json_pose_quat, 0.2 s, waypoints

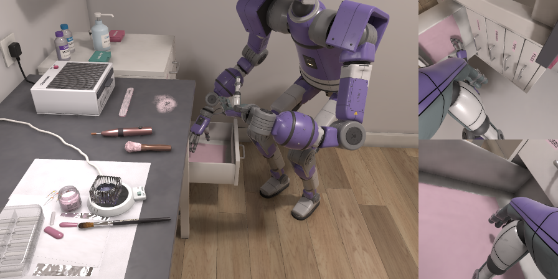R 276 -369 270, -1 0 -100, 99 14 -1, 96, tips 15 -12 123, 21 106 124, 4 106 125, -13 107 122. L 406 -83 716, -49 -76 44, -9 54 84, 96, tips 15 12 123, 21 -106 124, 4 -106 125, -13 -107 122. Camera 1272 709 1315, -57 -59 -57, -73 69 3
{"right": {"position": [0.276, -0.369, 0.270], "rotation": [0.003, -0.656, -0.755, 0.002], "gripper": 0.096, "thumb": [0.015, -0.012, 0.123], "index": [0.021, 0.106, 0.124], "middle": [0.004, 0.106, 0.125], "ring": [-0.013, 0.107, 0.122]}, "left": {"position": [0.406, -0.083, 0.716], "rotation": [0.843, 0.473, -0.242, -0.082], "gripper": 0.096, "thumb": [0.015, 0.012, 0.123], "index": [0.021, -0.106, 0.124], "middle": [0.004, -0.106, 0.125], "ring": [-0.013, -0.107, 0.122]}}

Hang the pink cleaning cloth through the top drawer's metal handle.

{"right": {"position": [0.277, -0.369, 0.262], "rotation": [0.003, -0.656, -0.755, 0.001]}, "left": {"position": [0.405, -0.083, 0.708], "rotation": [0.841, 0.476, -0.244, -0.081]}}
